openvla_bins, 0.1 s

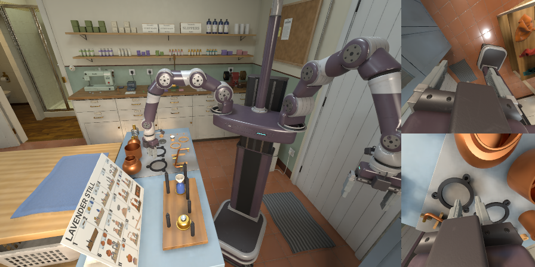R -303 136 1136, 0 88 48, -81 -28 51, 33. L 537 214 594, -1 88 48, -86 -25 44, 94. Base. Camera 1585, 1 -88 -48

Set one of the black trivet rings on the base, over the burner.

128 128 129 128 128 128 90 128 128 128 128 128 128 255 128 128 128
